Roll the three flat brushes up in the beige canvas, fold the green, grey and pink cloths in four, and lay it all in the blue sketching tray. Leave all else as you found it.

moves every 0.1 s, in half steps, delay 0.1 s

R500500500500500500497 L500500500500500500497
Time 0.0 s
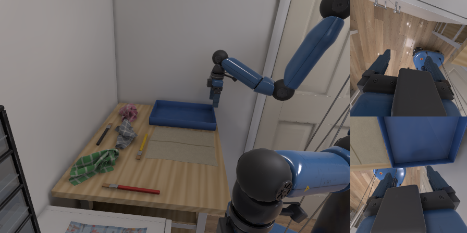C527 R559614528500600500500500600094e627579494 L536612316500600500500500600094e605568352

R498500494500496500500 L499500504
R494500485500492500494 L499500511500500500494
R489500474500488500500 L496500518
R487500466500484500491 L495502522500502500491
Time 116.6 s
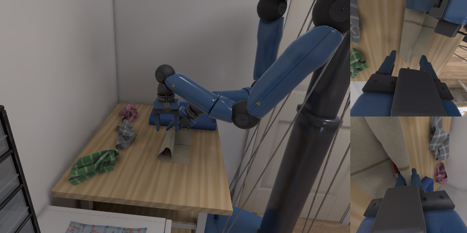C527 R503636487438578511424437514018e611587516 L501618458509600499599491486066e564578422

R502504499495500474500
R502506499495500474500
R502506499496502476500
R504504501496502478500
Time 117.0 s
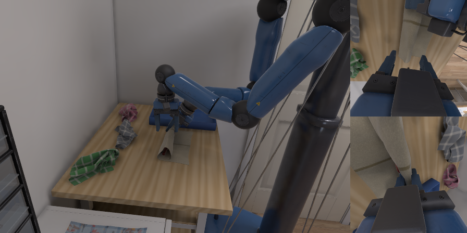C527 R503637487454589508413454515018e604588512 L501618458509600499599491486066e564578422

R504504501496500478500
R504504501494500479500
R508506500494500479500
R508506500496500478500
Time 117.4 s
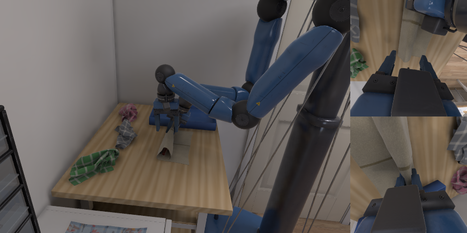C527 R504638487470595505406470517018e597588510 L501618458509600499599491486066e564578422

R506506498496500478500
R506504498496500478500
R506504500497500480500
R506504500497500482500
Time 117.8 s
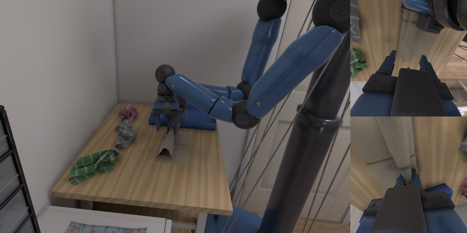C527 R506640487486599502403486518018e590587508 L501618458509600499599491486066e564578422

R506504500496500486500
R506502500497500488500
R504500501497500490500
hold
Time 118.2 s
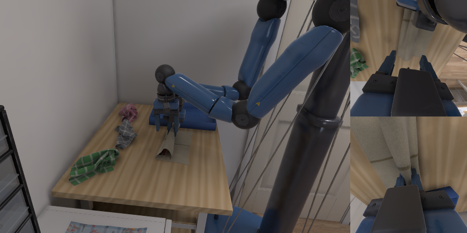C527 R507641487497600500402497518018e586587507 L501618458509600499599491486066e564578422

R502500499499500498500
hold
R499500498
hold
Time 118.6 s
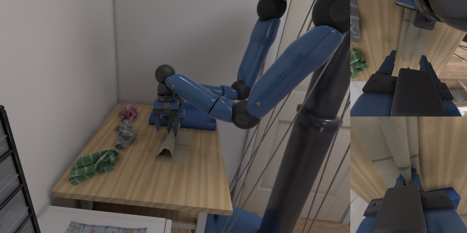C527 R507641487500600499402500518018e585586507 L501618458509600499599491486066e564578422

hold
hold
L502506499501502502497
L506514500
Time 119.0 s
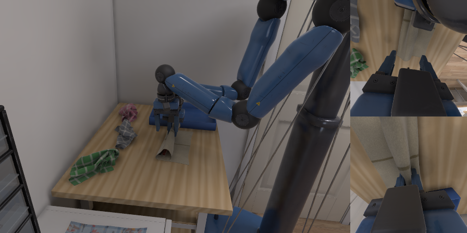C527 R507641487500600499402500518018e584586507 L501618458509600499599491486066e564578422

L508522500499502504500
L506528500500502506500
L507530502502502506497
L507530502502504506500
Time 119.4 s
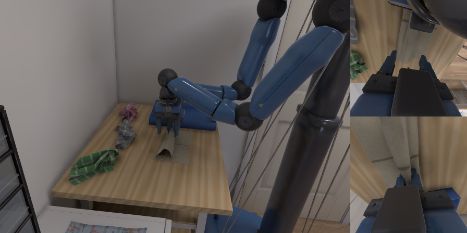C527 R507641487500600499402500518018e584586507 L502622458505600499599494484063e568580421

L506530500501504504497
L504528499501502504500
L504526499501500502497
L502524499501500502500
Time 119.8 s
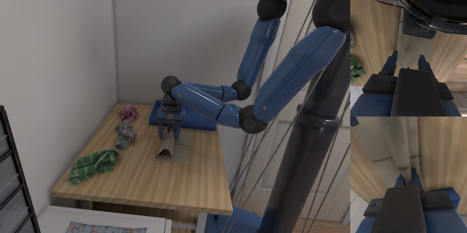C527 R507641487500600499402500518018e585586507 L503629458502600499598498482057e571582419

L500522500501500502497
L500524500
L502524501
L502522499
